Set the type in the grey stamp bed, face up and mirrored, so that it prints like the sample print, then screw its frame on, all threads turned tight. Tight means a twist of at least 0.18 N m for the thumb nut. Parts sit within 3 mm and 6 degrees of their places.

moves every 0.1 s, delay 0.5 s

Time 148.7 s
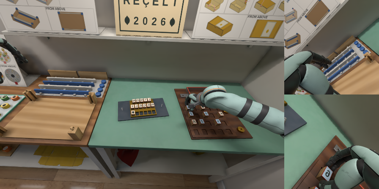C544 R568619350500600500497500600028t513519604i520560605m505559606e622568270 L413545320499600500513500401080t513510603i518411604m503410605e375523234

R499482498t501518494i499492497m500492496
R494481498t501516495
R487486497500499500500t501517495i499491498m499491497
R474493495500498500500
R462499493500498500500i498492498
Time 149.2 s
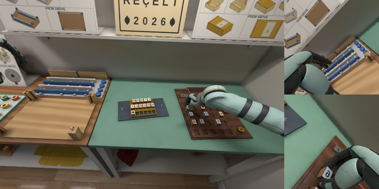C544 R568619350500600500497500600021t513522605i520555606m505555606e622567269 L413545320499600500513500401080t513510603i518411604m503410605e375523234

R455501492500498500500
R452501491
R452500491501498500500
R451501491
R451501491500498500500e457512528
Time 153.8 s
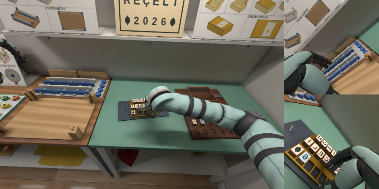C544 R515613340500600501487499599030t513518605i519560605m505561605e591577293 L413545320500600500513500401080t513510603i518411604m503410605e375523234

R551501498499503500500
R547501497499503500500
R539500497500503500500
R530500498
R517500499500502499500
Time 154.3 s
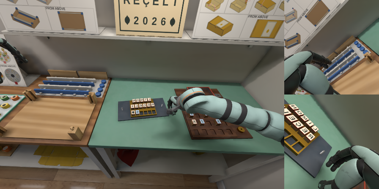C544 R544613339500600501492499600029t513518605i520560605m505561605e614570278 L413545320500600500513500401080t513510603i518411604m503410605e375523234

hold
hold
R500501498
hold
hold
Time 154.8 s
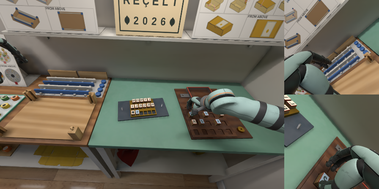C544 R568613339500600500497500600029t513518605i520560605m505561605e627559264 L413545320499600500513500401080t513510603i518411604m503410605e375523234

R501508498
R501515498500499500500
R501514498
R500510498
hold
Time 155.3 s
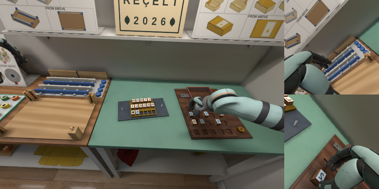C544 R568613339500600500498500600029t513518605i520560605m505561605e627559264 L413545320499600500513500401080t513510603i518411604m503410605e375523234

hold
R501500499
hold
Rt500503500i500498500m500498500
R501501498t500505500i500496500m500496500
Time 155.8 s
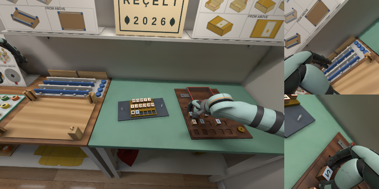C544 R568619339500600499497501600029t513518605i520560605m505561605e626563264 L413545320499600500513500401080t513510603i518411604m503410605e375523234

Rt500505500i500496500m500496500
Rt500505500i500496500m500496500
Rt500499500i500495500m500496500
Rt500503499i499499500m500499500
R501497499t501510497i499497499m500497499
R501489499t502517495i499495498m500495498
R499482498t501517495i499493498m500494497
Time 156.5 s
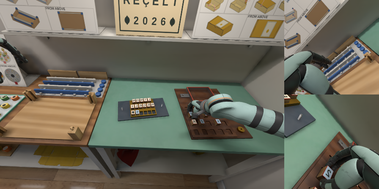C544 R568619339500600500497500600022t513522605i520557605m505557605e626563264 L413545320499600500513500401080t513510603i518411604m503410605e375523234

R493482498i499492498m500492497
R485486499501499500500
R471493500501498500500
R458499500500498501500
R451501500500498501500
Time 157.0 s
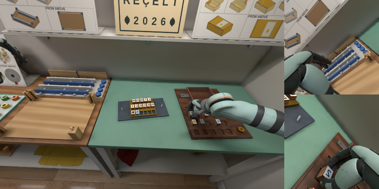C544 R568617339501600500497500600020t513524604i520556605m505556605e627562264 L413545320499600500513500401080t513510603i518411604m503410605e375523234

R448501500500498500500
R446501500500498500500
R446501500500498500500
R447501500501497500500
R448501499
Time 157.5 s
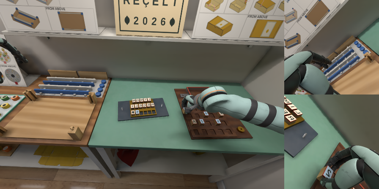C544 R556611340500600500495500600019t513524604i520556605m506556605e621565272 L413545320499600500513500401080t513510603i518411604m503410605e375523234

R451501499500498501500
R456501499500498501500
R466501499500498501500
R475500498
R487500497
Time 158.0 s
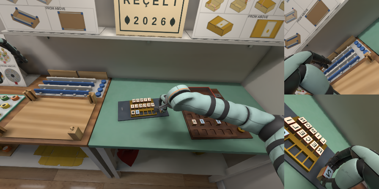C544 R527612341501600500491500600019t513524604i520556605m506556605e600574289 L413545320499600500513500401080t513510603i518411604m503410605e375523234

R497500498501499500500
hold
hold
R501508497500501501500
R501515498500502501500
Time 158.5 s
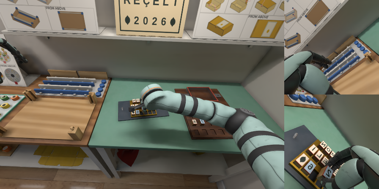C544 R505613341500600500487500599019t513524604i520556605m506556605e582578297 L413545320499600500513500401080t513510603i518411604m503410605e375523234

R501512498e493504500
R501506498
R501504498
R501506497
hold
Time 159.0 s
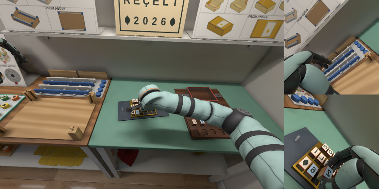C544 R504614342500600501487499599019t513524604i520556605m506556605e581579297 L413545320500600500513500401080t513510603i518411604m503410605e375523234

R501503498
hold
R501501498
R501501498499500499500t502511497i499494498m499495498
Rt501504499i500498499m500498499
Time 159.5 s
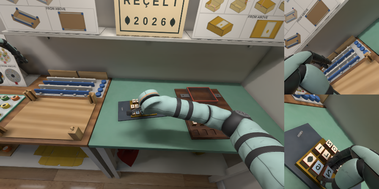C544 R504618342500600501488499599019t513524604i520555605m506556605e581580296 L413545320500600500513500401080t513510603i518411604m503410605e375523234

R501502498t500499500i500501500m500501500
Rt499499500i500501500m500502500
R501501498t499499499i500502500m500503500
R501500498t500499499i500503500m500504500
R501499498t500498500i500503500m500505501
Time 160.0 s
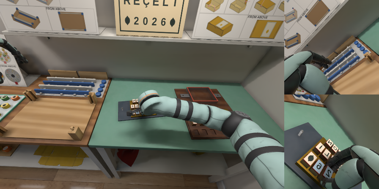C544 R504619342500600500488500599019t513524604i520556605m505556605e581580296 L413545320500600500513500401080t513510603i518411604m503410605e375523234

R501497498
R501494498m501505501
R500489497
R502485497m500501500
R514489497m499499500
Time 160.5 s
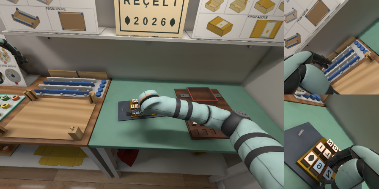C544 R505619342500600500488500599024t513521604i520558605m505557604e581580296 L413545320500600500513500401080t513510603i518411604m503410605e375523234

R528495497500501501500
R542499497500502501500t500499500
R551500497
R555501497500502499500
R555501497
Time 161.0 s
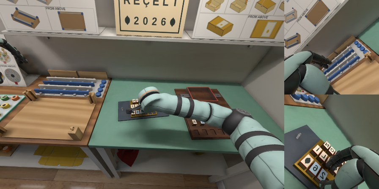C544 R505614341500600500488500599029t513519604i520560605m506562605e581578297 L413545320500600500513500401080t513510603i518411604m503410605e375523234

R555500498499502500500
R555500498
R555501497500502500500
R555501497
R555501498500502500500
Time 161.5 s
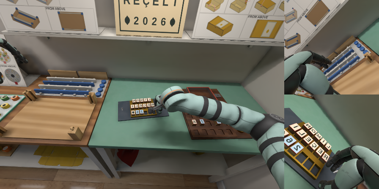C544 R527613341500600501491499600029t512518604i520560605m505561605e601575288 L413545320500600500513500401080t513510603i518411604m503410605e375523234

R555501498
R553501497500502500500
R549500497
R541500497500502499500
R531500497
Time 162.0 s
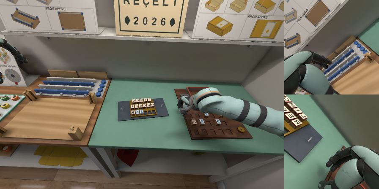C544 R557613340500600500493500600029t512518604i520560605m505561605e622565270 L413545320500600500513500401080t513510603i518411604m503410605e375523234

R517501498
hold
hold
hold
hold
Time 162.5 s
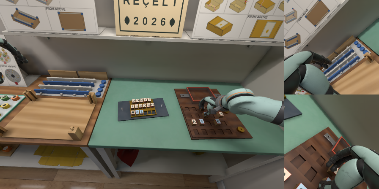C544 R584613340500600500496500600029t512518604i520560605m505561605e631551255 L413545320499600500513500401080t513510603i518411604m503410605e374523234

R502507497
R502513497
R501513497
R501510497
R501506497
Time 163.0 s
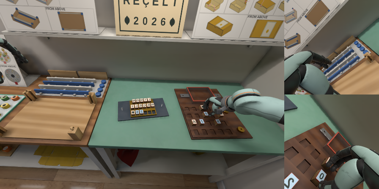C544 R588614339500600500496500600029t512518604i520560605m505561605e632548254 L413545320499600500513500401080t513510603i518411604m503410605e375523234

R501502498
hold
hold
Rt500502500i500498500m500498500
R501502498t500504500i500496500m500496500
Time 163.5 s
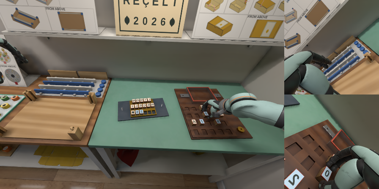C544 R588619339500600500496500600029t512518604i520560605m505561605e632552254 L413545320499600500513500401080t513510603i518411604m503410605e375523234

Rt500504500i500496500m500496500
Rt500504500i500496500m500496500
Rt500499500i500496500m500496500
R502499498t500502500i500499500m500501500
R502491498t501509498i499498499m500499499
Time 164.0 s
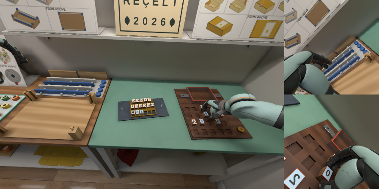C544 R588619339501600500496500600029t512518604i520559605m505560605e632552254 L413545320499600500513500401080t513510603i518411604m503410605e375523234

R500482498t502516496i499495498m500496498
R493481498t502516495i499493498m500493498
R484485498t501515496i499492498m500492498
R471492499500499500500t501514496i499491498
R458499500500498501500m500492497e484534534
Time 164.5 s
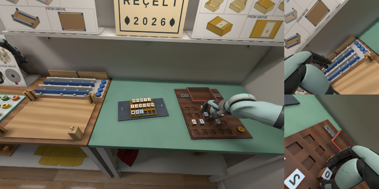C544 R588619339500600500496500600022t512520605i520555605m505555605e632552254 L413545320499600500513500401080t513510603i518411604m503410605e375523234

R450501501500498501500i499492498
R446501501501498500500
R446501500501498500500
R445501500501498500500
R445501500500498500500
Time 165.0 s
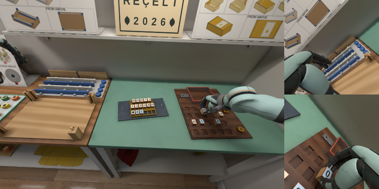C544 R580611340500600500496500600019t513524604i520555605m505555605e630551257 L413545320499600500513500401080t513510603i518411604m503410605e375523235

R445501500500498500500
R445501500
R446501500500498501500
R450501499
R456501499501498500500
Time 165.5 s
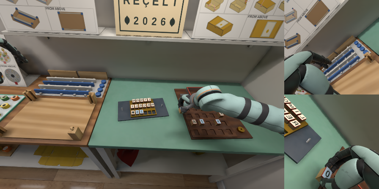C544 R551612341500600500492500600019t513523604i520555605m506555605e619566275 L413545320499600500513500401080t513510603i518411604m503410605e375523234

R464501498
R474500498500499501500
R487500498500499501500
R497500498
hold
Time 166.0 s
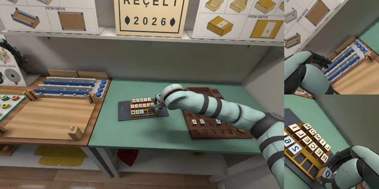C544 R522612342500600500489500599019t513523604i520555605m506555605e596575291 L413545320499600500513500401080t513510603i518411604m503410605e375523234

hold
R501507499
R501514499
R501511499
R501506498
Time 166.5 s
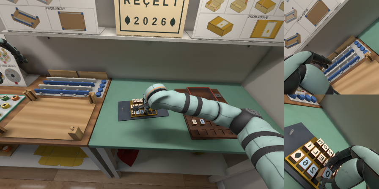C544 R510613342500600500486500599019t513523604i520555605m506555605e586577295 L413545320500600500513500401080t513510603i518411604m503410605e375523234

R501505497
R500505497
R500504498
R501503499
hold
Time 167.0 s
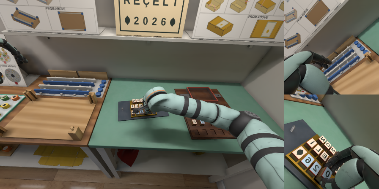C544 R510616343500600500486500599019t513523604i520555605m506555605e586579295 L413545320500600500513500401080t513510603i518411604m503410605e375523234

R501500498
Rt501511497i499495498m499495498
R501501498t500504499i500498499m500498499
Rt500499500i500501500m500501500
Rt500499500
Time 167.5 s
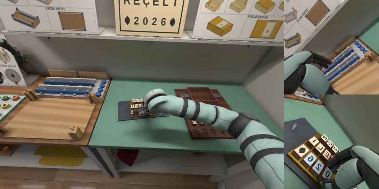C544 R510619343500600500486500599019t513523604i520555605m506555605e586580294 L413545320500600500513500401080t513510603i518411604m503410605e375523234

Rt500499500i500502500m500502500
R500499498t500498500i500503500m500503500
Rt500498500i500503500m500504500
R501496497t500498500m500504500
R501493497m500504501
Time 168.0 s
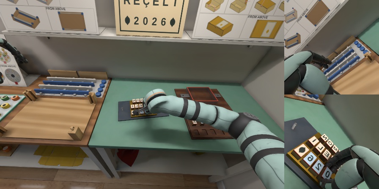C544 R510619343500600500486500599021t513521604i520555605m505555604e586580294 L413545320500600500513500401080t513510603i518411604m503410605e375523234

R500489498i500501500m500502501
R503486498i500501500
R514490495
R527497492500501500500
R540501489500502500500
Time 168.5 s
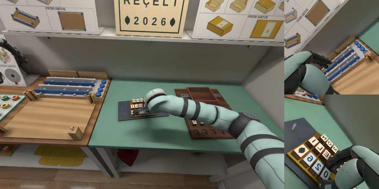C544 R510618343500600500486500599027t513519604i520559605m505559604e586580294 L413545320500600500513500401080t513510603i518411604m503410605e375523234

R549500488500503500500
R552501487499503500500
R552501488499503500500
R553501488500503499500e534485475
R553501488500503499500
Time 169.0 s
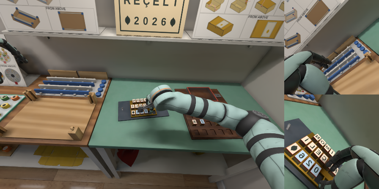C544 R516613341500600501487499599029t513518604i520560605m506561605e592577293 L413545320500600500513500401080t513510603i518411604m503410605e375523234

R553501488499503500500
R552500488499503500500
R550501488
R547501489500503500500
R539500491
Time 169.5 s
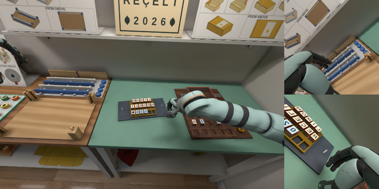C544 R543613335500600501492499600029t513518604i520560605m506561605e615570278 L413545320500600500513500401080t513510603i518411604m503410605e375523234

R529500493500502499500
R517501495
R506501497500501500500
R502500498
hold
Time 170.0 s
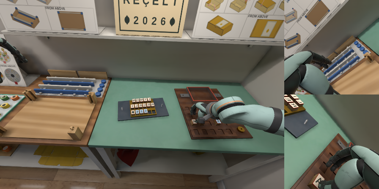C544 R570613329500600500496500600029t513518604i520560605m506561605e630552257 L413545320500600500513500401080t513510603i518411604m503410605e375523234

R501501498
R501508498
R501514498
R502514498
R502511498
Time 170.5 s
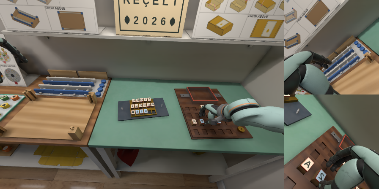C544 R578613328500600500498500600029t513518604i520560605m506561605e632545252 L413545320499600500513500401080t513510603i518411604m503410605e375523234

hold
R501501498
hold
hold
R501501498t500505500i500496500m500495500
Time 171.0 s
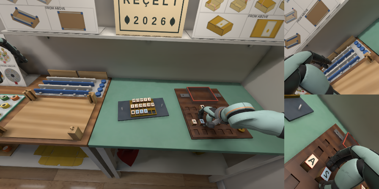C544 R578618328500600499498501600029t513518604i520560605m506561605e632549253 L413545320499600500513500401080t513510603i518411604m503410605e375523234

hold
R501501498t500505500i500496500m500495500
Rt500504500i500495500m500495500
R502500498t500501500i499500500m500499500
R502497498t501507498i499498499m500497498
R501489498t501514496i499495498m499495497
R500482498t501516495i499493498m499493497
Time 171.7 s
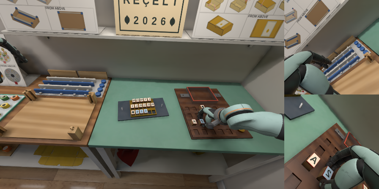C544 R578619328500600500498500600023t513521604i520557605m506557605e632550253 L413545320499600500513500401080t513510603i518411604m503410605e375523234

R494482500501499500500
R486486502i499492498m500492497
R472493505500499500500
R460499508500498500500
R452501510500497500500
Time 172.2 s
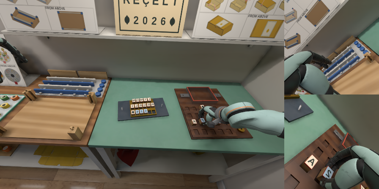C544 R578616328500600500498500600020t513523604i520556605m505556605e632548253 L413545320499600500513500401080t513510603i518411604m503410605e375523234

R449501511
R448501511501498500500
R447501510501497500500
R448501510501497501500
R449501510501498501500
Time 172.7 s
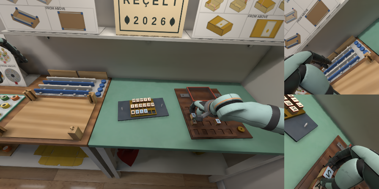C544 R563611331500600500495500600019t513524604i520555605m505555605e629555261 L413545320499600500513500401080t513510603i518411604m503410605e375523234

R452501509500498500500
R457501508500498500500
R466501506501498501500
R476500503501498501500
R488500500
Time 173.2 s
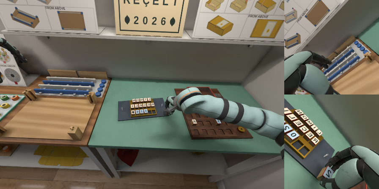C544 R532612339500600500490500600019t513524604i520555605m505555605e605573286 L413545320499600500513500401080t513510603i518411604m503410605e375523234

R497500499
hold
hold
R501509499
R501516499500499500500
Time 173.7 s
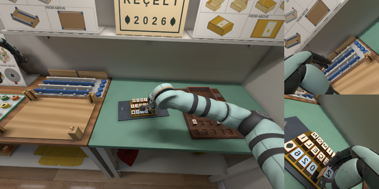C544 R516612342500600500486500599019t513524604i520555605m505555605e592576293 L413545320499600500513500401080t513510603i518411604m503410605e375523234

R501513498
R501506498
R500504498
R500506497
hold
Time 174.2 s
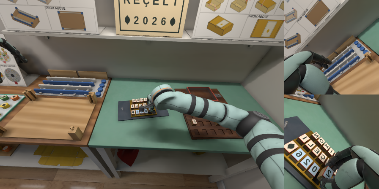C544 R515615343500600500486500599019t513524604i520555605m505555605e591577293 L413545320500600500513500401080t513510603i518411604m503410605e375523234

hold
R501502498t500511497i500495499m500495499
Rt500504499i500498499m500498499
Rt500499500i500501500m500501500
Rt500499500m500501500
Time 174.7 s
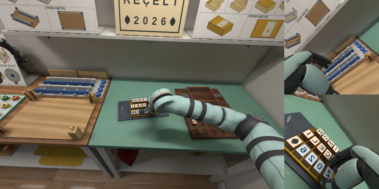C544 R515619343500600500486500599019t513524604i520555605m505555605e591580292 L413545320500600500513500401080t513510603i518411604m503410605e375523234

R501501498t500499500i500502500m500502500
R501500498t500498500i500503500m500503500
R501497498m500504500
R501494498
R500489498t500499500e493492506
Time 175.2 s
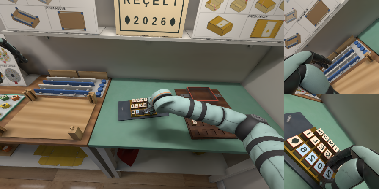C544 R515619343500600501486499599022t513522604i520556605m505556605e591580292 L413545320500600500513500401080t513510603i518411604m503410605e375523234

R502485498t500499500
R512489499500501500500t500499500i500501500
R524495501
R536498502500502500500
R544500503
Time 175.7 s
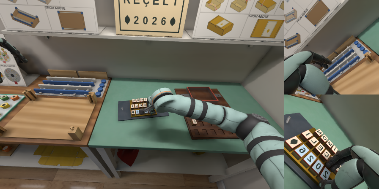C544 R515617343500600500486500599027t513520604i520559605m505559605e591579292 L413545320499600500513500401080t513510603i518411604m503410605e375523234

R548500503499502500500
R548501503499502500500
R548501504500502500500
R548500504501503500500
R548500504500503500500
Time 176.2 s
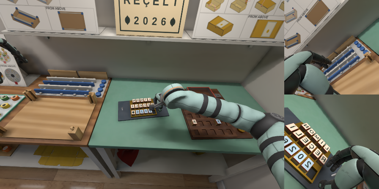C544 R527613344500600501488499599028t512519604i520560605m505560605e599574290 L413545320500600500513500401080t513510603i518411604m503410605e375523234

R548501504500502500500
R549501504500502500500
R548501503500503500500
R546501503
R542501503500502499500
